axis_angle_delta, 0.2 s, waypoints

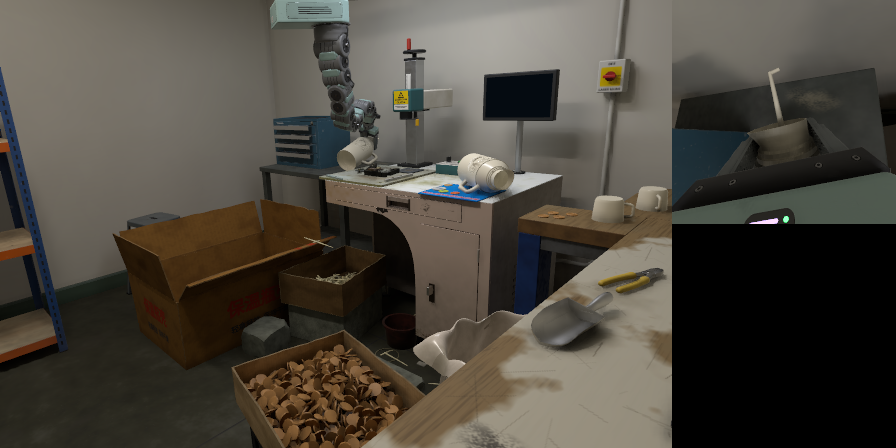R 463 569 841, 18 53 -83, 66 -69 -30, 77. Base. Camera -440 -2106 1154, 23 93 -27, 97 -26 -5

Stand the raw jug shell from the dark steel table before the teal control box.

position: -1.8 -1.3 4.4; rotation: 0.61 -0.77 0.17 11.9; gripper: 6.7
base: 0.0 0.0 0.0
